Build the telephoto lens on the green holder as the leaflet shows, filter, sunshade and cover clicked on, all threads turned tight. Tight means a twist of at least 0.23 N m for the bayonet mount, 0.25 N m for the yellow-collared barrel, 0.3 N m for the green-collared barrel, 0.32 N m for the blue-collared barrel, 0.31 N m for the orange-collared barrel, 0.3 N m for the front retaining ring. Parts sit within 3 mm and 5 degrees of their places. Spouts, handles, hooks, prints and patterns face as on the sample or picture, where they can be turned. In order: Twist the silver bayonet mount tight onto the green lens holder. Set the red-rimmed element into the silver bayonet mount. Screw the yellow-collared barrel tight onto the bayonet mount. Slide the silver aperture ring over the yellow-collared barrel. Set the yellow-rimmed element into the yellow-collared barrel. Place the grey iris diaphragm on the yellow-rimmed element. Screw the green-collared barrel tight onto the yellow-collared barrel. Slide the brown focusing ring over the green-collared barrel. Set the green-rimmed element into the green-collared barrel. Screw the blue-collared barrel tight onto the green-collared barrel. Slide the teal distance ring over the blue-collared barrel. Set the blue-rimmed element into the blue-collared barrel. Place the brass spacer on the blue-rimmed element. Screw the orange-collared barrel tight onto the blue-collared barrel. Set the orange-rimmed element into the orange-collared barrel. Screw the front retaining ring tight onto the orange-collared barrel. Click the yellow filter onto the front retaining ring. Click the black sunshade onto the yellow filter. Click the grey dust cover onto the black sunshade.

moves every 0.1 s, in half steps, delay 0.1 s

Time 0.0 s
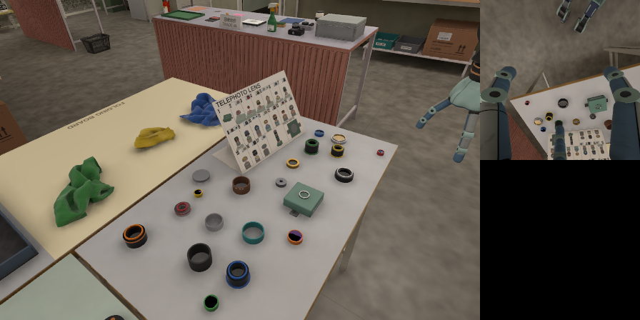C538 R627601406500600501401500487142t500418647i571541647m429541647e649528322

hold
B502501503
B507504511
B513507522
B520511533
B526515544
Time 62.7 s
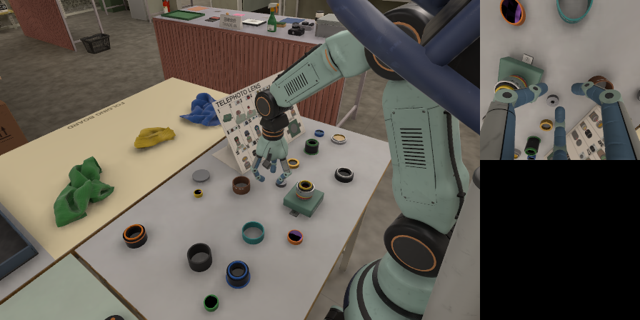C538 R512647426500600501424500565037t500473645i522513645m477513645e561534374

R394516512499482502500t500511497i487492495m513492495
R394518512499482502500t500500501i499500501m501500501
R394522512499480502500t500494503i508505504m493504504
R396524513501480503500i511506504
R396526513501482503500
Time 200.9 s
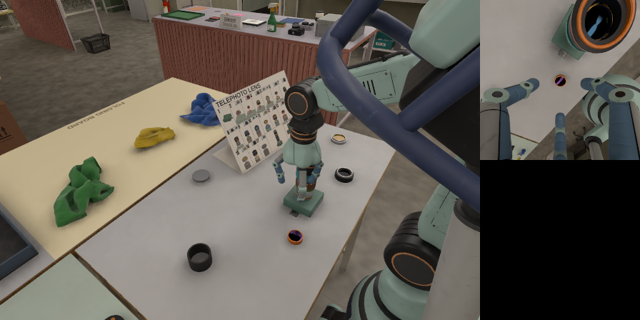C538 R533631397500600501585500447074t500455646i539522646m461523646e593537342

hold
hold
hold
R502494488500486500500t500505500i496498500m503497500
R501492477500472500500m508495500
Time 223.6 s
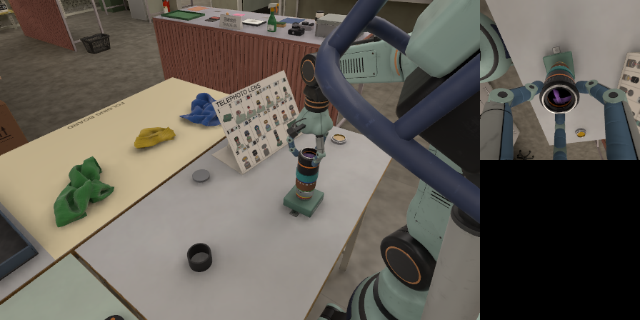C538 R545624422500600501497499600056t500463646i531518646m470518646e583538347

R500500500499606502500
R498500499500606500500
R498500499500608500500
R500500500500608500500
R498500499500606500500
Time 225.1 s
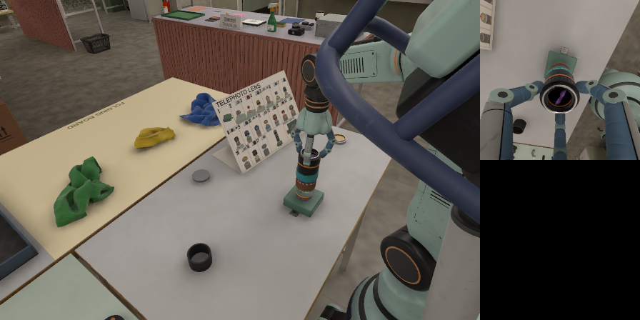C538 R545624422500600500563500422055t500463646i531518646m470518646e582538347

Rt500514496i482489493m517490494
Rt500505499i494496499m506496499
R500500500500498500500t500499500i501500500m499500500
R500500500500494500500t500497500i503501500m498501500
R500500500502476501500t500495500i504502500m496502500
R499500502502454501500t500494500i506503500m494504500
R500500500500426500500t500496500m494503500
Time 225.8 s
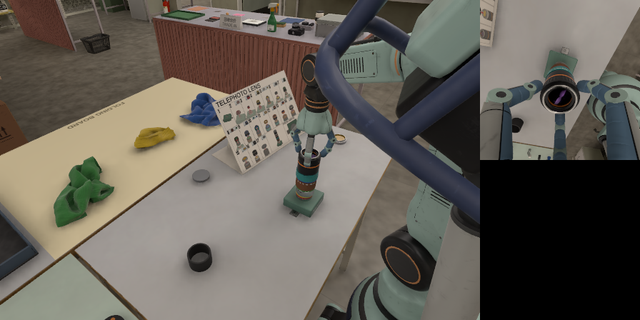C538 R545624422500600501573501432064t500459646i534520646m466519646e583538347

R500500500500404500500m497502500
R500500500500396500500i501500500
R500500500500394500500
R500500500500394500500
R500500500500394500500
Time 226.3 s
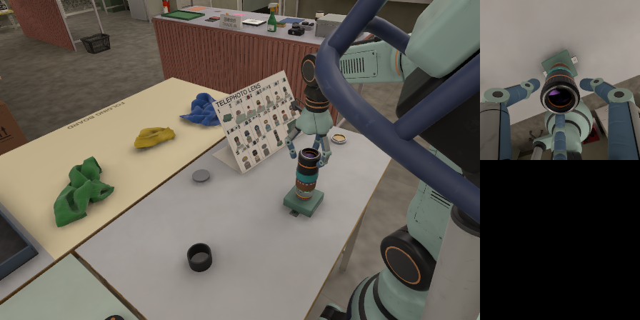C538 R544624422500600501599500516072t500456646i538522646m462522646e583538347

R500500500500394500500
R500500500500394500500
R500500500500394500500
R500500500500394500500
R500500500500394500500
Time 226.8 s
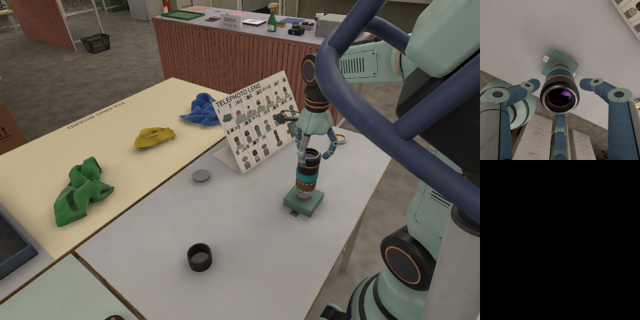C538 R544624422500600501548499588072t500456646i538522646m462522646e583538347

R500500500500394500500
R500500500500394500500
R500500500500392500500
R500500500501394498500
R500500500501394498500
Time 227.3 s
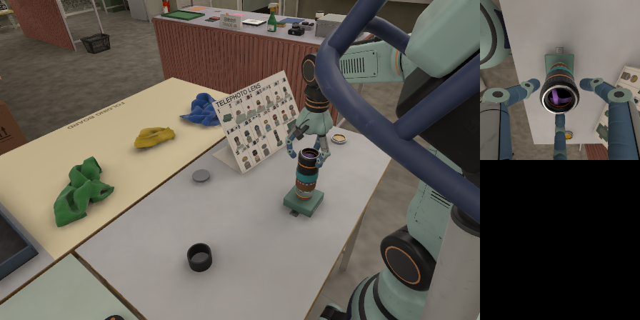C538 R545624422500600501442499581072t500456646i538522646m462522646e583538347

R500500500500394500500
R500500500500398500500t500506500i495497500m505497500
R500500500500424500500t500502500i497499500m502498500
R500500500500452500500t500508499i489494498m511494498
R500500500500478500500t500504500i496498500m504498500
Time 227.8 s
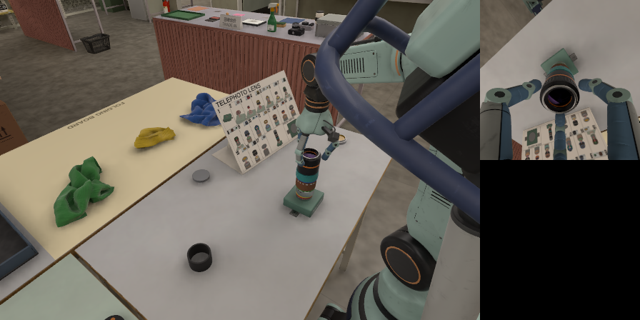C538 R544624422500600501400500509065t500459646i535520646m465520646e583538347

R500500500500494500500t500504501i496498501m503498501
Rt500504500i494496499m505497500
Rt500511497i484490495m515491495
R500502500500508500500t500519494i476485490m524487490
R500502500500544500500t500519494i476485490m524487490
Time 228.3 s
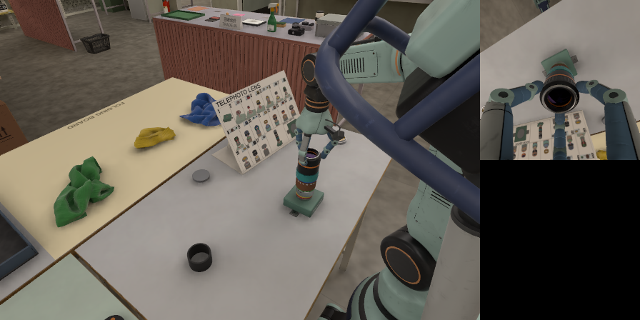C538 R544624422500600501400500504056t500463646i531518646m469518646e583538347

R500500500500584500500
R500500500500600500500i476486490
R500500500500604500500
R500500500500604500500
R500500500500604500500
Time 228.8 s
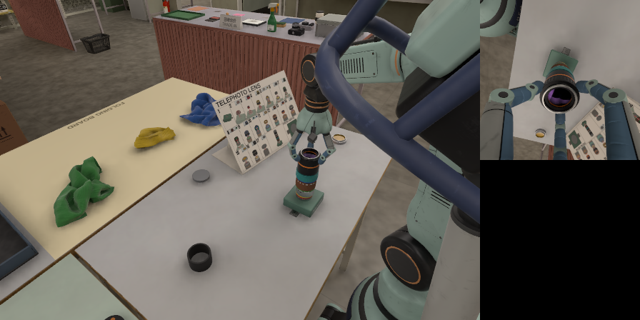C538 R544624422500600501435499576056t500463646i531518646m470518646e583538347

R500500500500604500500
R500500500500604500500
R500500500500606500500
R500500500500606500500
R498500499500604500500
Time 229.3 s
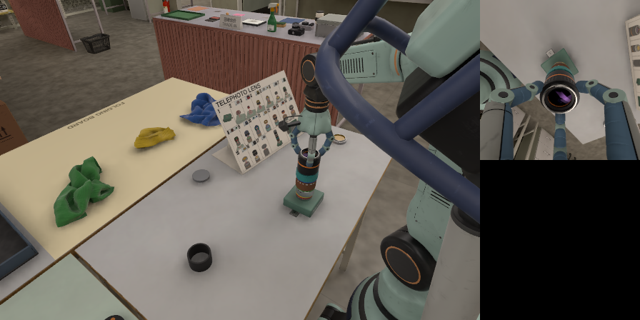C538 R545624422500600501537499593056t500463646i531518646m470518646e582538347

R498500499502604501500
R500500500502606501500
R500500500500604500500
R498500499500598500500
R498500499500588500500
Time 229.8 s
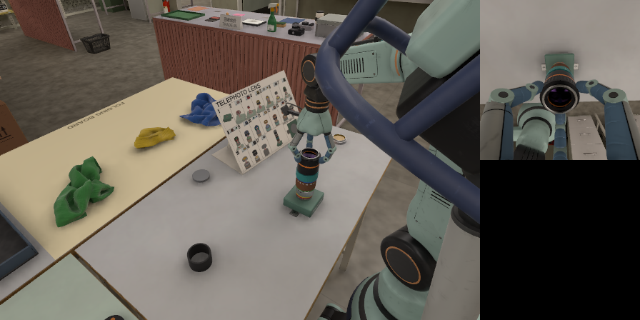C538 R545624422500600501595500530056t500464646i531518646m470518646e583538347

R500500500500576500500
R499500502500564500500
R499500502500552500500
R499500502500544500500t500518494i475487490m521485491
R499500502500536500500
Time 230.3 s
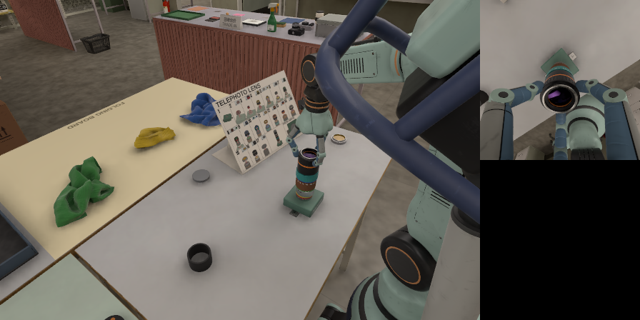C538 R545624422500600501594500465056t500464646i532517646m471519646e583538347

R499500502500530500500
R499500502500526500500
R499500502500520500500i474489490m520484491
R499500502500514500500
R499500502500510500500
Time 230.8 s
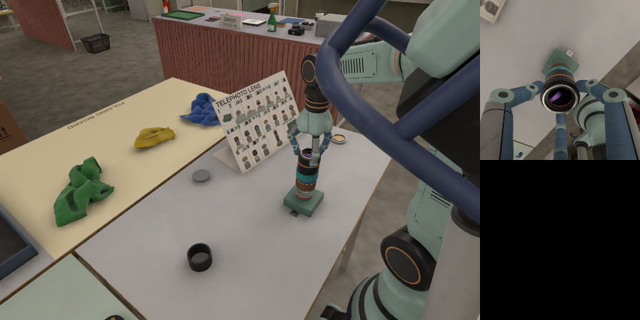C538 R545624422500600500585500447056t500464646i532517646m471519646e582538347

R499500502500508500500
R499500502500508500500i473490490m518482491
R501500503500510500500
R501500503500510500500i471492490m517480491
R500500500500498500500
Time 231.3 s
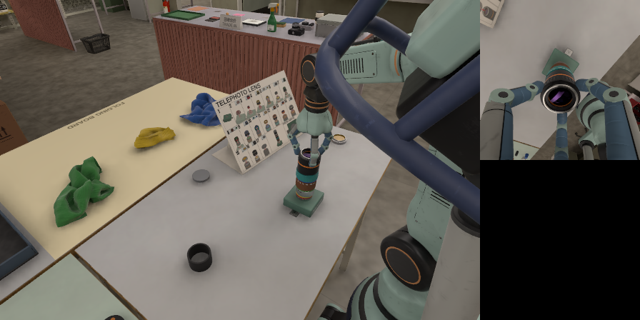C538 R544624422500600500581500442056t500464646i533516646m472521646e583538347

hold
Ri471493489m517479491
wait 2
R500500500500502500500t500511497i483494495m511487495
Rt500502500i497499500m502498500
Rt500498500i502501500m499501500
R500500500500502500500t500497500i503502500m497502500
Rt500493500i506504500m492503500
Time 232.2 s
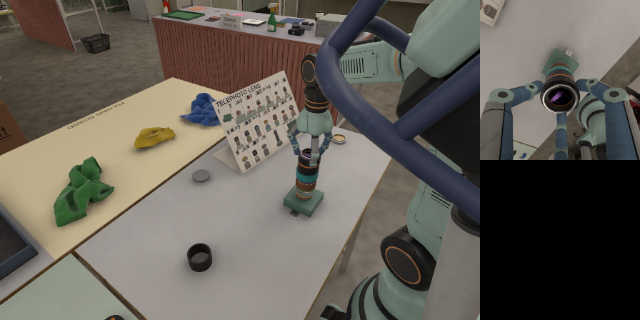C538 R544624422500600501583500445059t500462646i534517647m471521646e583538347

R500496500500500500500t500492500i505505500m490502500
R500474500t500495500m493501500
R501452504i501503500
R511448518i500501500
R521458537500496500500t500501500i498500500m501499500
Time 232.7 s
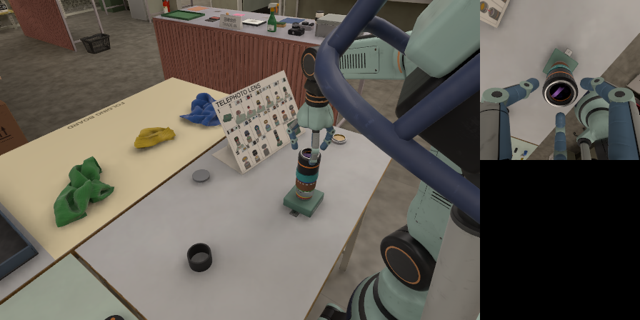C538 R545619422500600501583500445074t500454646i539522646m461523646e583538346

R534484560500492500500i499500500m500499500
R544510581500492500500
R548526586500494500500
R550536587501492498500
R549542585501492498500
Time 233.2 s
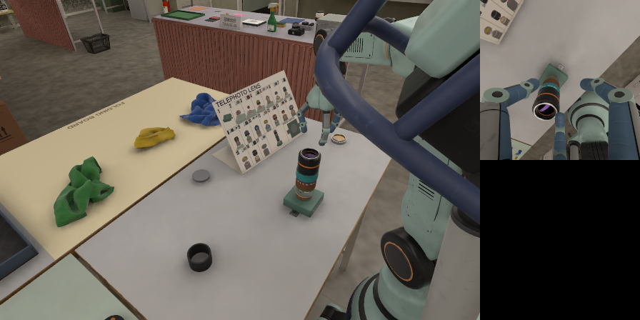C538 R554616439500600500586500449073t500455646i538522646m461522646e578539357

R547544584502492501500
R547544586502492501500
R547546584503494499500
R549548585503494499500
R548550582503492499500
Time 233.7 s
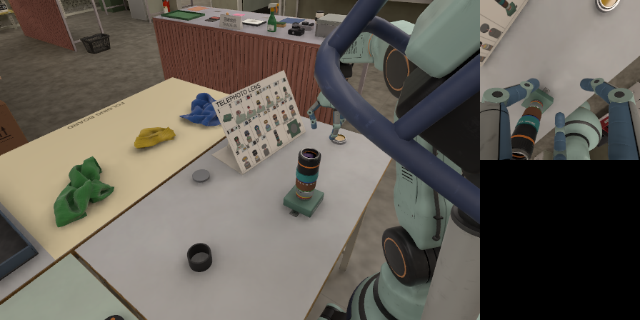C538 R569629465500600500590500456073t500455646i538522646m461522646e576547383

R546550581503492499500
R546552581503492499500
R544552581502494501500
R544554581502494501500
R546556581501492498500
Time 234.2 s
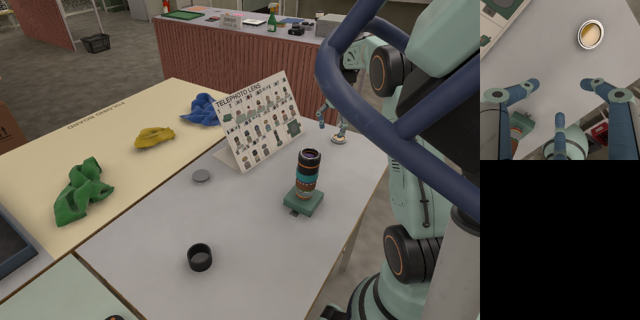C538 R582643487500600500593500462073t500455646i538522646m461522646e580560406

R545556579501492498500
R541554571502492501500
R534552562502492501500
R524546546503494499500
R516536529503494499500
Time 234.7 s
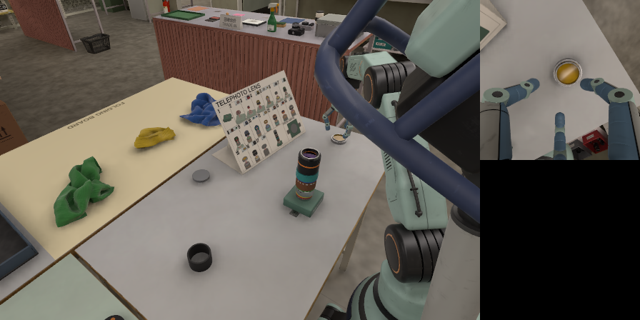C538 R593658507500600500595500470073t500455646i538522646m461522646e586578423

R508520513
hold
hold
hold
hold
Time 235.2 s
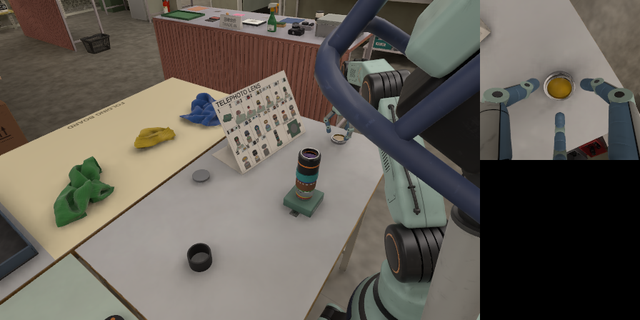C538 R595662510501600501596500472073t500455646i538522646m461522646e587580425

R500516500
R500530500
R498532499
R500528500
R500520500
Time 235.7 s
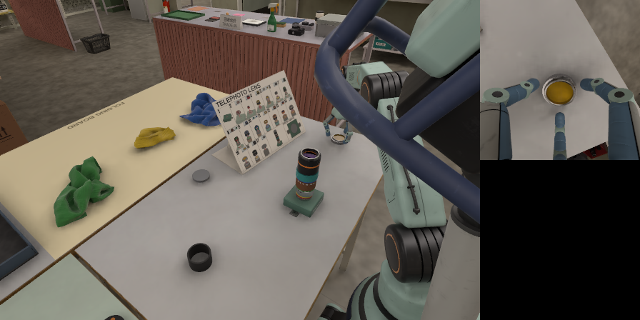C538 R595667510501600501596500472073t500455646i538522646m461522646e587582426

R500512500
hold
Rt500506500i495497500m505497500
Rt500502500i498499500m502499500
Rt500508499i489494498m511494498
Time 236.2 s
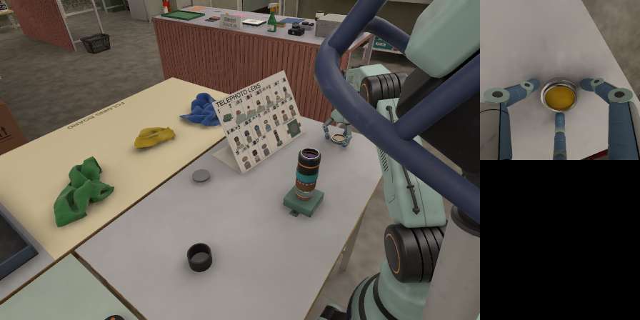C538 R595670510501600501596500472072t500456646i538522646m462522646e587582426

Rt500515496i480488494m519489494
Rt500521494i474485491m525485491
Rt500519495m523487492
Rt500518495
Rm522488492
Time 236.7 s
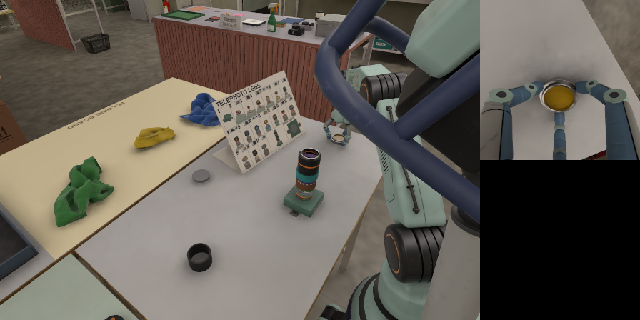C538 R595670510501600501596500472056t500463646i531518645m469517645e587582426

hold
R499496497
R492476487
R484454473500498500500
R471438450500494500500
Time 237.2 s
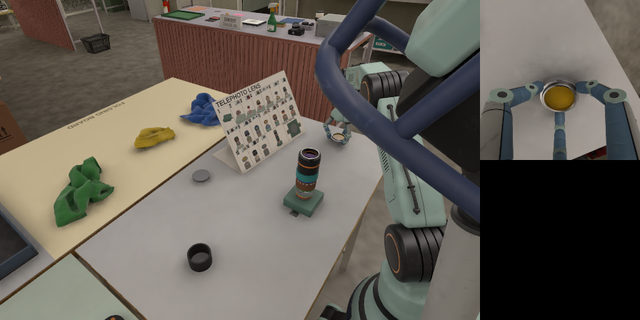C538 R593665507501600501596500472056t500463646i531518645m469518645e586577423

R460432431500494500500
R455434421500494500500
R454438419499494502500
R454438419497494501500
R454440419498494499500
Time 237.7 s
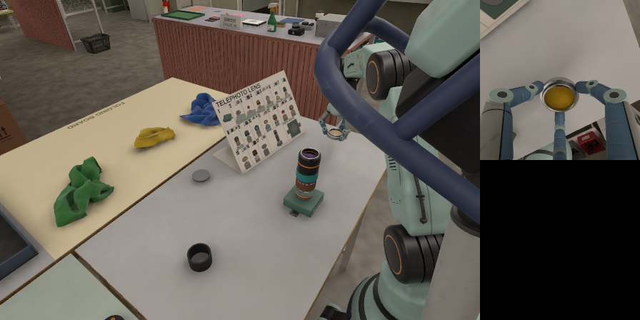C538 R581647486500600502598500478056t500463646i531518645m469518645e579557402

R452440418498496499500
R450440417497496501500
R453442416497494501500
R453444416498494499500
R451446415498494499500
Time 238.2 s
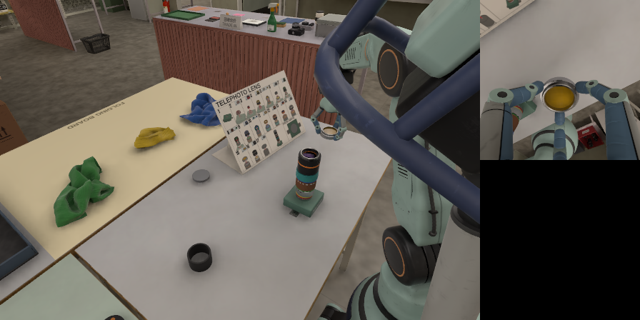C538 R568631463500600502599500483056t500463646i531518645m469518645e576545379

R451448415498494499500
R450448413497494501500
R450448413497494501500m523488492
R452452414498494499500
R450458413498494499500
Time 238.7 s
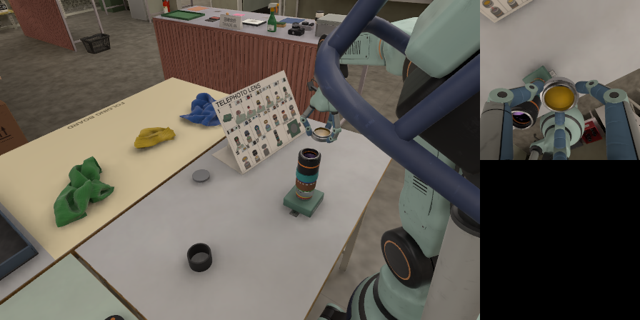C538 R556619442500600501599500488056t500463646i531518645m469518645e577540360

R450472417499494502500
R456486426499494502500
R470510447497494501500
R483528471
R491522489498498499500
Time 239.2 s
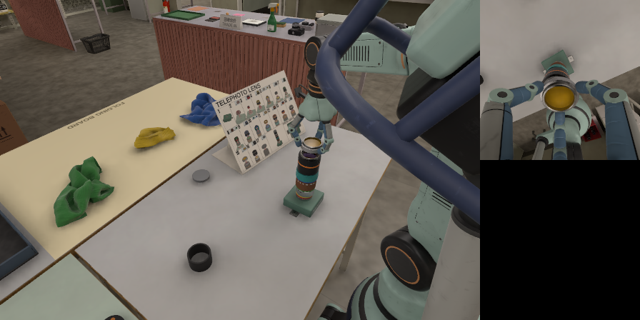C538 R545616423500600501600500493056t500463646i531518645m469518646e583538345

hold
hold
R500500500499500502500
hold
hold
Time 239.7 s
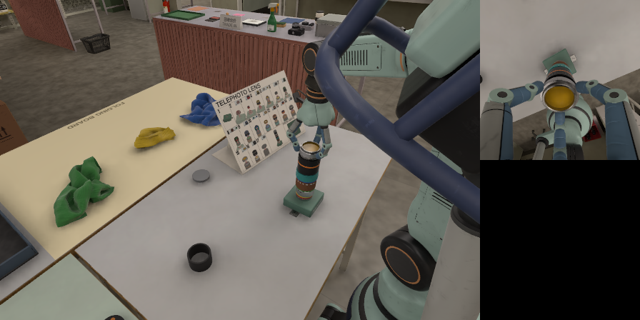C538 R545618422500600501600500494056t500463646i531518645m469518646e583538345

hold
R500504500
R500508500i477489492m523488491
R500510500
R500510500
R500510500
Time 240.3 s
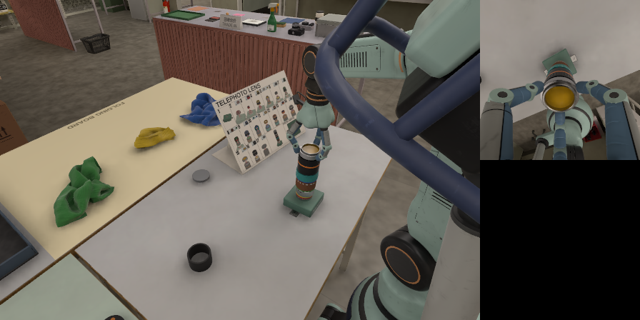C538 R545620422500600501600500494056t500464646i531518646m469518646e583538346

R500508500
R500506500
R500500500
hold
hold
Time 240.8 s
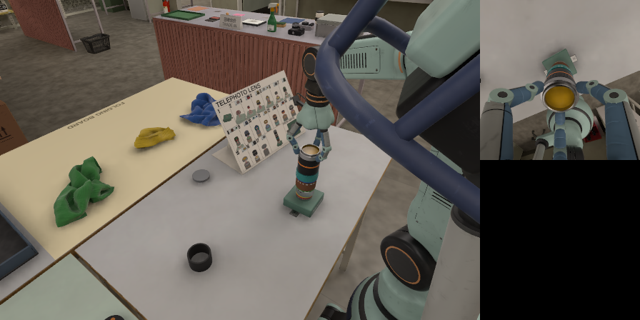C538 R545620422500600501600500494056t500464646i531518646m469518646e583538346

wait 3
R500508500t500519494i475486489m526486489
R500514500t500520493i473485488m528485487
R500518500t500521493
R500522500
R500526500i473484489m526484489
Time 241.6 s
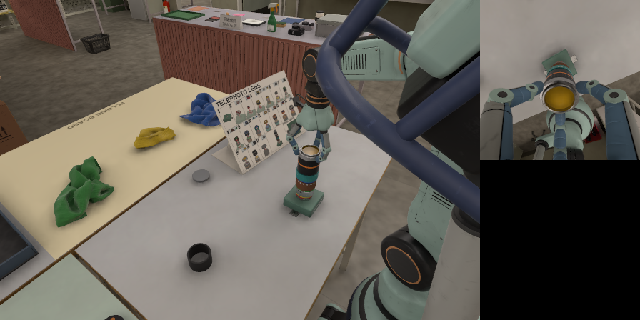C538 R545621422499600501600501494055t500464645i530518645m470518645e583538346

R500528500
R500530500
hold
R499522502
R499512502t500517495i479488492m520488493
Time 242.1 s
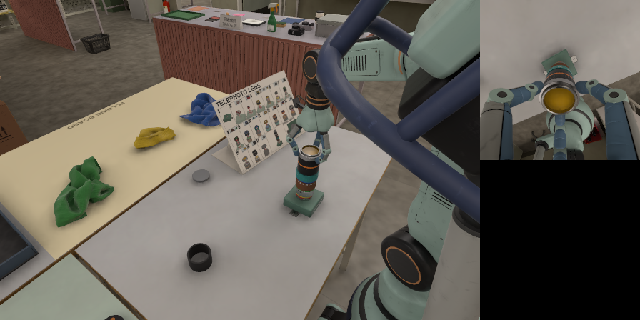C538 R545622422499600501600501494055t500464645i530517645m470518644e583538346

R500506500t500506499i493496499m507496499
R500502500t500499500i501500500m499500500
R500498500t500497500i502501500m498501500
R500494500t500495500i504502500m497502500
R500494500t500493500i507504500m494503501
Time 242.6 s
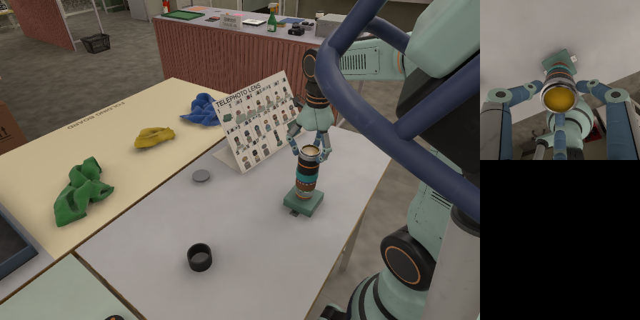C538 R545621422500600501600500494061t500461646i533518645m467519645e583538346

R500496500t500495501i506504501m494503502
hold
hold
R498474499
R495448496500498500500
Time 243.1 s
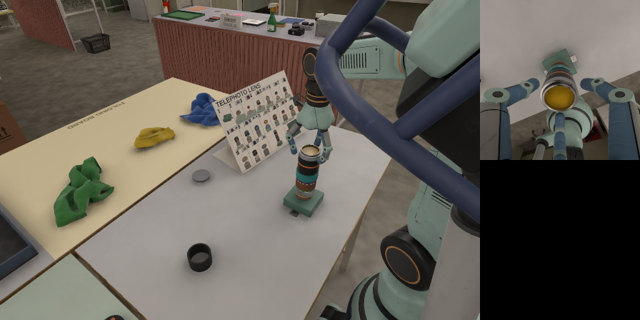C538 R545620422500600501600500494074t500455647i539522646m461522647e583538346

R478448484500494500500
R457466472500492500500
R437492457500492500500
R421516445500492500500
R415532441498492499500
